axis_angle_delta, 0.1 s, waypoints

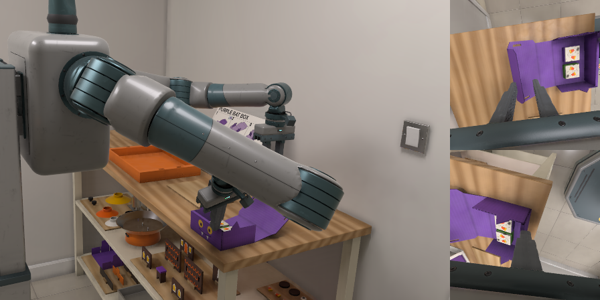R 446 -66 934, 19 47 -86, -98 -1 -22, 0. L 689 5 1030, -2 0 -100, -100 0 2, 35. Base. Camera -224 -1116 1482, 53 81 -25, 84 -54 6

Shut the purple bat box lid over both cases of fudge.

right position: 0.0 -0.1 -0.4; rotation: -0.59 0.80 0.04 1.2
left position: 5.9 -0.9 -2.6; rotation: -0.15 -0.99 0.06 0.9; gripper: 3.0
base: 0.0 0.0 0.0
